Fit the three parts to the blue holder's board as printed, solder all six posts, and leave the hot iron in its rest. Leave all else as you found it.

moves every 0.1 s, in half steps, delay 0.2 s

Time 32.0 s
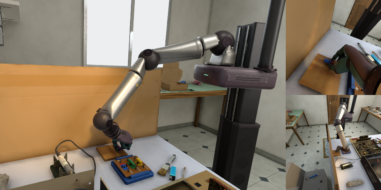C511 R480608463484593535586495551004t516532625i516559626m506544573r490540565l479539558e507504477

Rm500500497r500500497
hold
Rm500500497r500500497l500500498
R502502503
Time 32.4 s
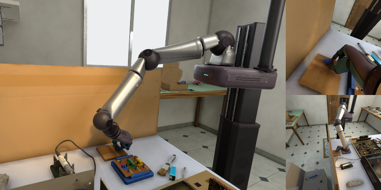C511 R480608463484593535586495551004t516532624i516559626m507544569r490540561l479540555e507504477

R502480503
R503456500500496500500m500500497r500501498l500501498
R503432495500478500500t501508498i501492498
R507428487500458500500t500505498i500494498r499502500l500501500
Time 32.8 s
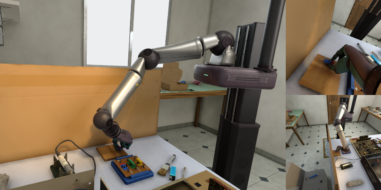C511 R480606463485593535586495551004t516532624i516559626m507544566r491540558l479540553e507503478

R508444481500444500500m500500501l500500502
R510468477500436500500t501505499m500500503r500501502
R510486477500432500500t501506499i501495499r500500502l500499502
R510494477500432500500
